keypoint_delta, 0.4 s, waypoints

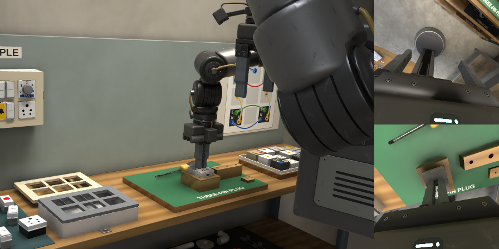R 68 400 1272, 0 100 0, 83 0 56, 8. L 141 117 884, 0 100 0, 56 0 83, 110. Camera 1344, 2 22 98, 100 -7 0

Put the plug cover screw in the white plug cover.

R500501501513499472487499524 L500500500499500501499500501
